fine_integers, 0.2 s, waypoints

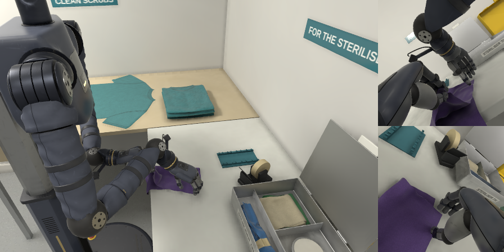R 417 -143 874, 1 -1 -100, 93 -37 2, 38, tips 15 20 124, 21 73 125, 4 73 126, -13 74 121, -28 76 110. L 292 -57 924, 71 -22 -67, -64 19 -75, 0, tips 15 -38 124, 22 -50 126, 4 -49 125, -12 -47 122, -28 -49 109. Base. Camera 236 -794 1611, 23 80 -56, 96 -28 -1
41738,-14300,87397,25877,17576,109,3788,1462,2020,12413,2081,7326,12538,371,7289,12560,-1258,7368,12116,-2791,7581,10952,29156,-5679,92369,-14894,20024,-9010,0,1466,-3846,12420,2179,-5038,12556,360,-4920,12500,-1224,-4670,12196,-2799,-4936,10935,0,0,0

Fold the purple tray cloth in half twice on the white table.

41644,-14319,86864,25831,17651,137,3818,1477,1986,12414,2078,7333,12536,374,7296,12556,-1255,7375,12113,-2792,7599,10951,29149,-5682,92371,-14895,20024,-9010,0,1570,-4613,12200,2055,-4257,12244,391,-4770,12428,-1223,-4738,12194,-2770,-4959,10934,0,0,-1
